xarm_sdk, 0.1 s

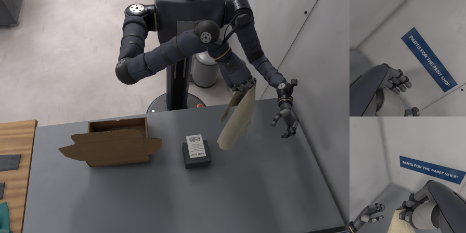R 517 120 535, -9 59 -81, 98 20 4, 0, tips 18 42 125, 24 53 127, 7 46 125, -13 47 122, -27 49 109. L 580 312 265, 57 -82 0, -82 -57 0, 40, tips 15 -19 124, 21 -74 125, 4 -74 126, -12 -75 121, -27 -76 110. Base. Camera 986 -214 1196, -49 9 -87, 14 99 3
right.set_servo_cartesian([516.6, 119.9, 535.3, 177.4, -36.2, 103.2])
right.set_gripper_position(0)
right.move_thumb(18.4, 42.5, 125.1)
right.move_index(23.7, 53.2, 126.5)
right.move_middle(7.2, 45.6, 124.7)
right.move_ring(-12.9, 47.0, 121.9)
right.move_little(-27.3, 49.0, 109.1)
left.set_servo_cartesian([579.9, 312.5, 265.0, 152.5, -89.7, -27.6])
left.set_gripper_position(354)
left.move_thumb(15.0, -19.2, 124.2)
left.move_index(20.8, -74.3, 125.3)
left.move_middle(3.8, -73.9, 125.6)
left.move_ring(-12.2, -74.9, 121.2)
left.move_little(-27.3, -76.1, 109.6)
base.move(0.0, 0.0, 0.0)

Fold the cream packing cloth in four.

right.set_servo_cartesian([521.0, 121.4, 536.0, 174.9, -30.8, 110.8])
right.move_thumb(19.8, 77.3, 106.8)
right.move_index(19.0, 32.7, 117.0)
right.move_middle(4.6, 37.9, 120.0)
right.move_ring(-12.9, 47.5, 121.9)
right.move_little(-28.0, 48.5, 109.0)
left.set_servo_cartesian([579.8, 312.5, 265.1, 152.3, -89.8, -27.5])
left.set_gripper_position(352)
left.move_thumb(14.9, -19.3, 124.2)
left.move_index(21.0, -74.8, 125.6)
left.move_middle(3.8, -73.9, 125.7)
left.move_little(-27.5, -75.8, 109.9)
